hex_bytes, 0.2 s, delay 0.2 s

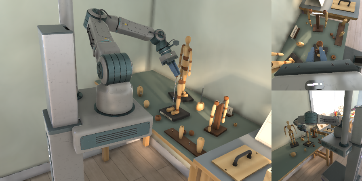R 245 456 1248, 50 79 -36, -58 0 -82, 17. Base. Camera 703, 2 41 91, 100 -4 0

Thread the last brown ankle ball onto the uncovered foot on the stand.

71F7FE91B800800800E3B800800800
